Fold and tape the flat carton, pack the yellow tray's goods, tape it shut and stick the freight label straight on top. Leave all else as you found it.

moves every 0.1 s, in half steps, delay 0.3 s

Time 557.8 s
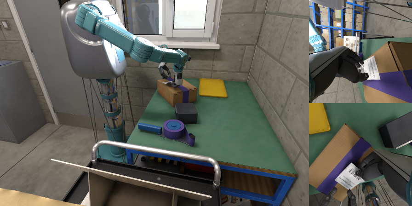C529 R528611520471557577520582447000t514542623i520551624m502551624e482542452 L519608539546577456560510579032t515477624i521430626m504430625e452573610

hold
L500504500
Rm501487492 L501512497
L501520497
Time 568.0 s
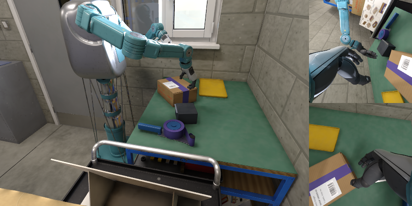C529 R542599492475575561571557458055t515512625i521582625m504582625e476533434 L529566530557581489491520598055t515488624i521418625m504418625e463567608

R505506504496482477500 L529492506496462505500e522484490
R504508502497482476500 L530496508496462505500e520484491
R504510502497482476500 L529500511494464506500e518484492
R504508502497482476500 L530504512493464504500e514486492
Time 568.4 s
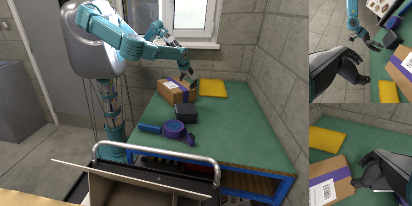C529 R544601492481580556585543468055t515512625i521582625m504582625e474534432 L534564532555584502465521591055t515488624i521418625m504418625e467563606

R503508505496480477500 L532510516490464503500e505496488
R503508505496482477500 L531516517488466503500
R504508502496482477500 L530522519485466502500
R504508502497482476500 L528526520484466500500
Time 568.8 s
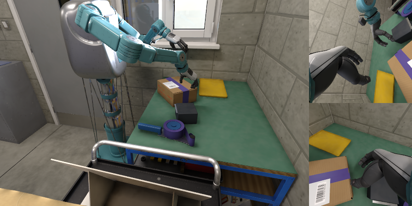C529 R545602493488584552594526480055t515512625i521582625m504582625e472535430 L541564535550586513441523577055t515488624i521418625m504418625e471560604

R505508504497480476500 L525528522484466500500e488512495
R503510505497482476500 L520532526485468497500e491508505
R504508502496482477500 L516536528485468497500e484514505
R502508503497482479500 L510540529484466496500e476522495
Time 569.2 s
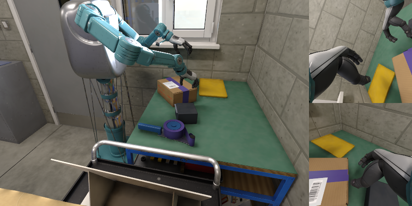C529 R546604493496587549599509493055t515512625i521582625m504582625e470537429 L547569539545588515423530557055t515488624i521418625m504418625e469562600

R504508502497482476500 L506540529484466493500e469528490
R504510502497482476500 L504542530484466493500
R504510502496482477500 L501542530484468493500
R505510504496480477500 L499544531484468493500
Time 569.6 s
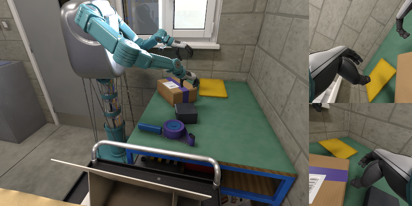C529 R547606494504589546599492506055t515512625i521582625m504582625e468539428 L550577545543589515413537533055t515488624i521418625m504418625e466565600

R504510502497482479500 L498544532486468492500
R504508502497484479500 L497540527487470494500
R501506502498488485500 L498530520490478494500
R501504502498492489500 L501520513494484497500
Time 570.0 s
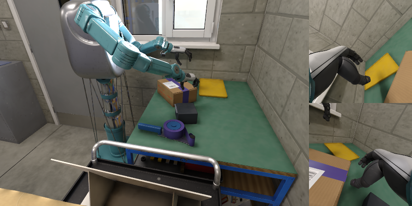C529 R548608495513588545595476520055t515512625i521582625m504582625e467541429 L550586551544589515410544507055t515488624i521418625m504418625e459571598

hold
R500502500501498497500
hold
hold
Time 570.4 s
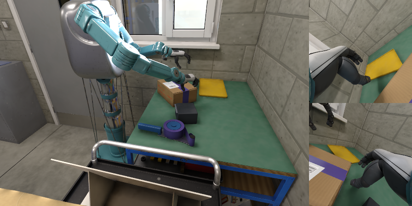C529 R549609495519587545590466528055t515512625i521582625m504582625e466543429 L550592555545588516412546490055t515488624i521418625m504418625e454574595

R500498500
hold
Re502502496 Le505506504
Re500506493 Le506514503
Re500512488 Le506520503
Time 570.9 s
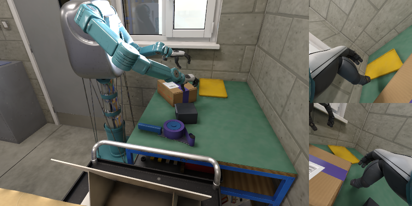C529 R549609495519587545589466528055t515512625i521582625m504582625e466543429 L550592555545588516412546490055t515488624i521418625m504418625e454574595

R502498499e500514488 L501496502e507522500
R500498500e499516487 Le509526499
Re500518484 Le511530498
Re502520483 Le512534497
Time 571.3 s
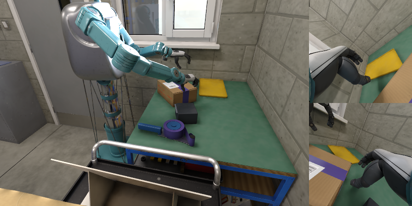C529 R549609495519587545589466528055t515512625i521582625m504582625e466544428 L550592555545588516412546490055t515488624i521418625m504418625e455576596

R502498499e502520483 L500498500e515536498
Re502520483 Le517536497
Re502520483 Le518536494
Re503522485 Le518536494
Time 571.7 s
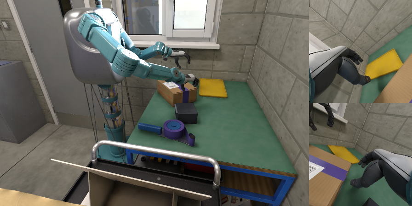C529 R549609495519587545590466528055t515512625i521582625m504582625e466548425 L550592555545588516412546490055t515488624i521418625m504418625e457582595

Re503522485 Le519536493
Re503522485 Le521536492
Re504522486 Le521536492
Re504520486 L500500500e521534492
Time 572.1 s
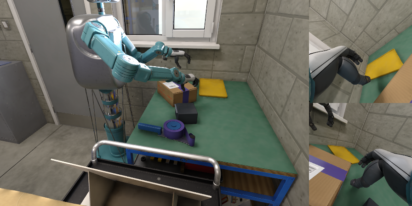C529 R549609495519587545590466528055t515512625i521582625m504582625e466553421 L550591555545588516412546490055t515488624i521418625m504418625e461590595

R500500500e503518489 Le519528493
Re502516492 L500502500e517524493
R500502500e503514494 Le515520494
Re501512495 Le511516496
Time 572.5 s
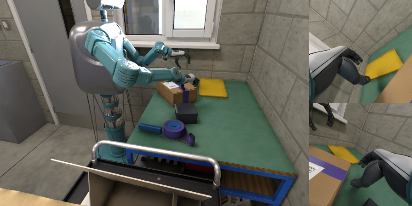C529 R549609495519587545589466528055t515512625i521582625m504582625e467558418 L550591555545588516412546490055t515488624i521418625m504418625e465597593

hold
Re502506499 L500502500e503506498
Le503504498
L500502500
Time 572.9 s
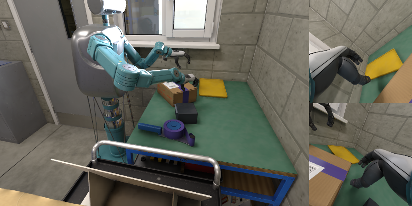C529 R549609495519587545590466528055t515512625i521582625m504582625e467561417 L550592555544588516412546490055t515488624i521418625m504418625e468602592

hold
hold
hold
R499502503
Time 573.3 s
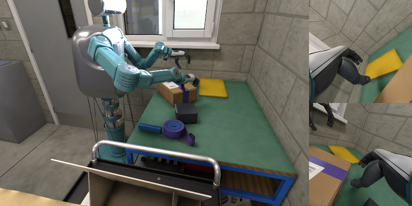C529 R549609495519587545589466528055t515512625i521582625m504582625e467561416 L550592555545588516412546490055t515488624i521418625m504418625e469603592

R499502505 L499502505500498500500 B501500498
R497500511500498500500 L493500511 B503500495
R498500515500496500500 L489500516500496500500 B504501491
R497502523500494500500 L486502523500494500500 B505501488
R494502529500494500500 L482500528500494500500 B507501485
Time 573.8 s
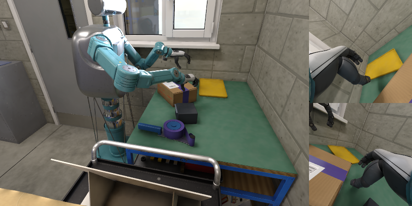C529 R549609495519587545590465528055t515512625i521582625m504582625e467562416 L550592555545588516412546490055t515488624i521418625m504418625e469603592

R494500532500492500500 L479500530500492500500 B508501483
R494500535500492500500 L477502534500492500500 B509501481
R492500539500492500500 L475502538500492500500 B510501479
R491500540501492502500 L472500541500490500500 B510502478
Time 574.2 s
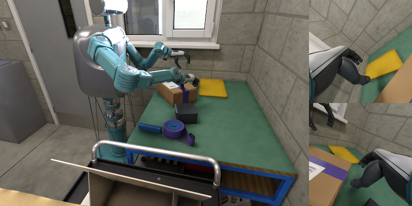C529 R549609495519587545589465528055t515512625i521582625m504582625e467562416 L550591555545588516412547490055t515488624i521418625m504418625e471604592

R492500540500490500500 L473500541501490502500 B510502478
R492500540500490500500 L472500540501490502500 B510501478
R492500539500490500500 L473500538500490500500 B510501479
R492502535500492500500 L474502535500492500500e489508524 B509501480
